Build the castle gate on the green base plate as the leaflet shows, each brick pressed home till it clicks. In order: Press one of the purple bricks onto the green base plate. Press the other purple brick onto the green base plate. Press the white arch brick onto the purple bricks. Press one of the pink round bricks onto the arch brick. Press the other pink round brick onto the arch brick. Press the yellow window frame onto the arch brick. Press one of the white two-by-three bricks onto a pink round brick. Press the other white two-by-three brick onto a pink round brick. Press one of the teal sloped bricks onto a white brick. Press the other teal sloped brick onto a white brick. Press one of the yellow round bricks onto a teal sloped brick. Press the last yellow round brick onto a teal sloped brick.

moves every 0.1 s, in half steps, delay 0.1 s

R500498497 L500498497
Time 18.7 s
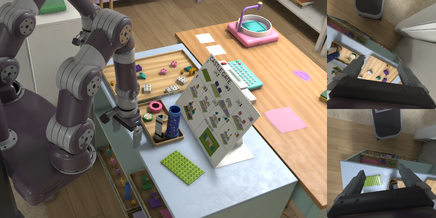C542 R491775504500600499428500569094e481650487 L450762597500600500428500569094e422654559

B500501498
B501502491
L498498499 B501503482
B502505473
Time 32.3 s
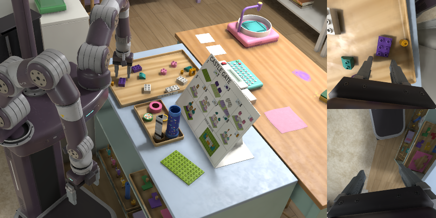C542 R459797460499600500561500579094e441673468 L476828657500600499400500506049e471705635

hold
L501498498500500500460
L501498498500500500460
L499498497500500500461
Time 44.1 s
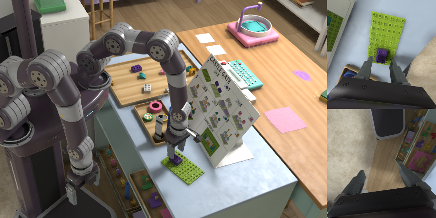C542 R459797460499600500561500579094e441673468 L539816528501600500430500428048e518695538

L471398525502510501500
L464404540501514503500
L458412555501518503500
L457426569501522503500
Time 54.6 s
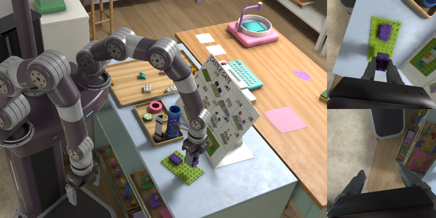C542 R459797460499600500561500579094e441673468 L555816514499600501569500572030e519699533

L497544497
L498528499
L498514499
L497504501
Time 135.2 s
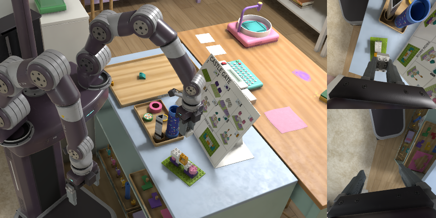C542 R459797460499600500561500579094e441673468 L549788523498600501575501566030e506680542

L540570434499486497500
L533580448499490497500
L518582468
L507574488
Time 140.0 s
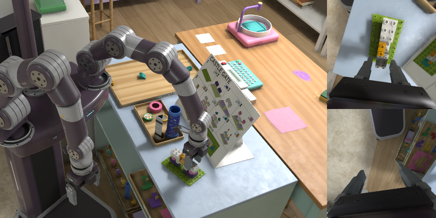C542 R459797460499600500561500579094e441673468 L556812512500600500570500571048e515698533

L456416515500494500500
L434426533502490501500
L425440551501488503500
L426450566501486503500
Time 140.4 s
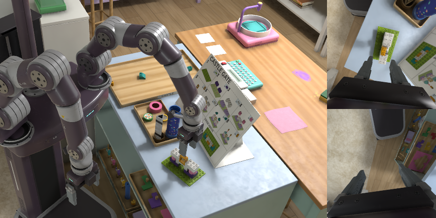C542 R459797460499600501561500579094e441673468 L545795517501600500566500575048e504681539

L432460577501484503500
L438468585501484503500
L442474591501486503500
L446480597501486503500
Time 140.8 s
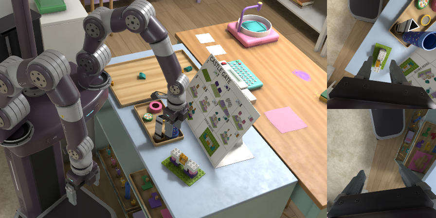C542 R459797460499600501561500579094e441673468 L531787534500600499557500582048e493670550

L450484603502484501500
L457488603502484501500
L460492605504484501500
L462496605504484501500
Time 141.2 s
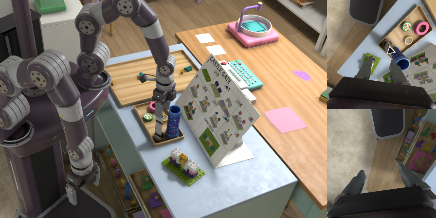C542 R459797460499600501561500579094e441673468 L522784556500600499547501588048e485666562

L466500607504484501500
Re499500502 L470504608504484501500e501494549
L471506609504484501500
L473510610504484501500
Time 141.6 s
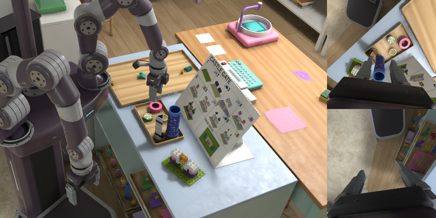C542 R459797460499600500561500579094e441673468 L515784579500600499537501593048e484665573

L475514610504484501500
L475516610504484501500
L478520609504486501500
L479524607504486501500
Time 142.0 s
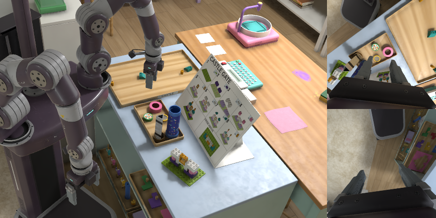C542 R459797460499600500561500579094e441673468 L511787600500600499527501596048e484667583

L479528607504484501500
L481530606504484501500
L482536604502486501500
L483542602503486499500
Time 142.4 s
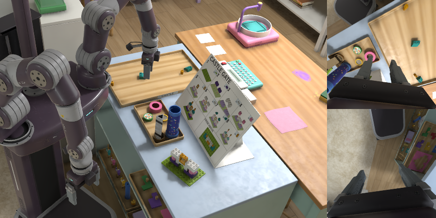C542 R459797460499600500561500579094e441673468 L507794625499600498514502599048e485677602

L484548599504486500500
L483552594504486501500
L484558592504486501500
L484562586504488500500
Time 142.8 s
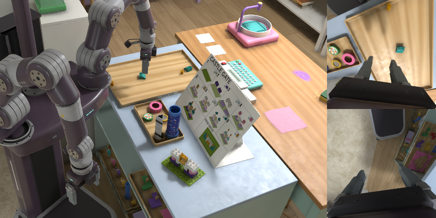C542 R459797460499600500561500579094e441673468 L503805647499600498504502600048e485690617

L487556568503490499500
L490544548503492499500
L495530530
L495518518
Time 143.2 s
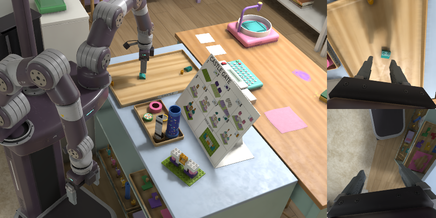C542 R459797461499600500561500579094e441673468 L501816660500600499497501600048e485701626

L497508507502498501500
hold
hold
hold
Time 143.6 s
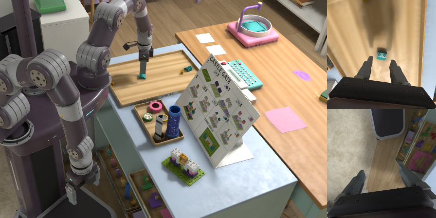C542 R459797460499600500561500579094e441673468 L501818662500600499496501600048e485703626

hold
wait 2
L501516498
L501534498500498500500
L500540500
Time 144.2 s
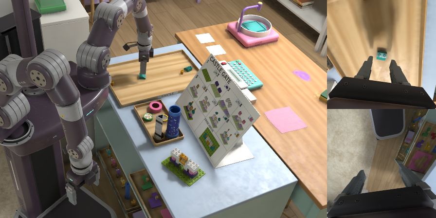C542 R459797460499600500561500579094e441673468 L501821661499600499496501600048e485706627

L500536500
L499524497
L499512497
L498506499
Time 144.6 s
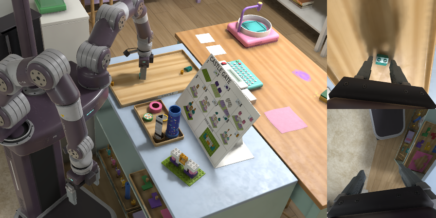C542 R459797460499600500561500579094e441673468 L501828662499600499495501600048e486711629

L498500499
hold
L499498497500500500460
L498498499500500500460
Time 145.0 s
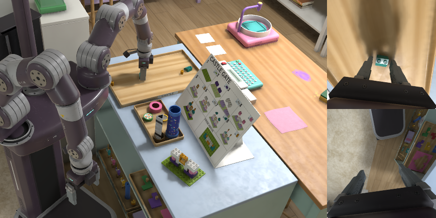C542 R459797460499600500561500579094e441673468 L501829662499600499495501600037e486711629

L500498500500500500462
hold
hold
hold
L499474497
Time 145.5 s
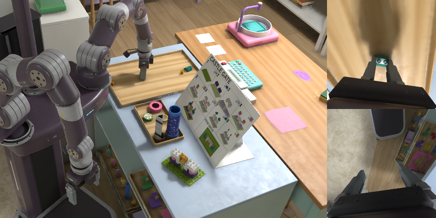C542 R459797460499600500561500579094e441673468 L501829662499600499495501600030e486712629

L502450494
L521440478500504500500
L542440458500508500500
L561446442500512500500
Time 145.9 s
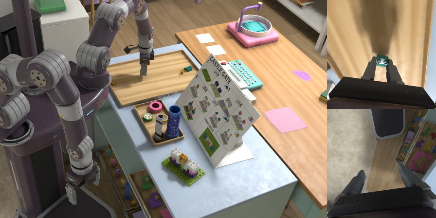C542 R459797460499600500561500579094e441673468 L505819659500600500497500600030e488701623

L571454431498514499500
L575458426498514499500
L573460425498514499500
L571462424498514499500
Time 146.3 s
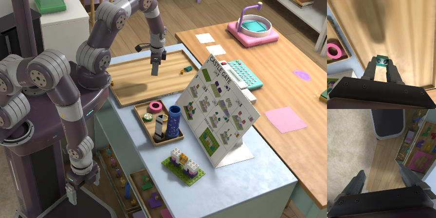C542 R459797460499600500561500579094e441673468 L520809644499600501507499600030e497692612

L570462422498516499500
L570462417498516499500
L566464416498514499500
L563466413498514499500
